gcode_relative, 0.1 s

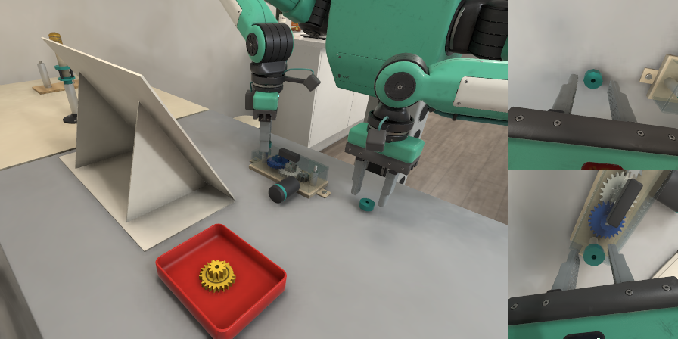R 517 -27 62, 0 0 -100, 76 65 0, 40. L 485 221 38, 0 -1 -100, 7 -100 1, 42. Base. Camera 960 406 354, -59 -62 -51, -74 68 3

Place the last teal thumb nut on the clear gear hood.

T2 G91 G1 X0.7 Y-0.7 Z-6.3
